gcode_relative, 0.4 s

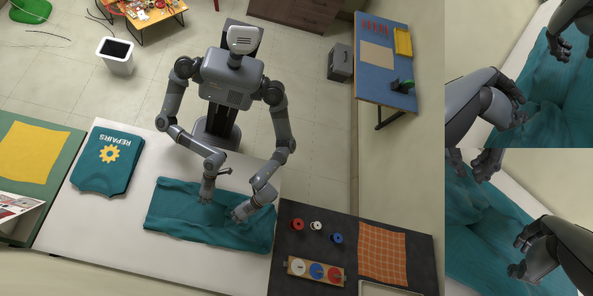R 582 55 73, 1 0 -100, 100 4 1, 31, tips 17 23 123, 26 71 125, 6 71 124, -15 70 121. L 635 214 112, 6 -3 -100, -78 62 -7, 11, tips 17 -33 123, 25 -61 124, 6 -60 125, -14 -61 121. Base. Camera 850 31 1324, -40 2 -92, -24 96 13

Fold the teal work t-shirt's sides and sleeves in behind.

T1 G91 G1 X1.3 Y10.6 Z-21.3 A0.0 B5.3 C0.0 S31.2
